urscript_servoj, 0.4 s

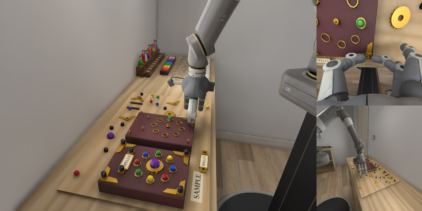R joints -13 43 -50 131 54 41 18, 393 -208 61, 0 0 -100, -44 -90 0, 13, tips 0 -21 158, 30 94 176, 0 16 160, -30 95 176. Torso joints 798. Base. Camera 707 467 502, -22 -85 -47, -97 24 3
servoj([-0.2230, 0.7567, -0.8690, 2.2909, 0.9389, 0.7217, 0.3174])
rq_move(233)
set_thumb([0.000, -0.021, 0.158])
set_index([0.030, 0.094, 0.176])
set_middle([0.000, 0.016, 0.160])
set_ring([-0.030, 0.095, 0.176])
set_torso([0.798])
set_base([0.000, 0.000, 0.0000])

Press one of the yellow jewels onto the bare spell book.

servoj([-0.1941, 0.7064, -0.9505, 2.3140, 0.8558, 0.7624, 0.2621])
rq_move(220)
set_thumb([0.000, -0.023, 0.158])
set_index([0.030, 0.118, 0.162])
set_middle([0.000, 0.020, 0.160])
set_ring([-0.030, 0.121, 0.160])
set_base([0.000, 0.000, 0.0005])
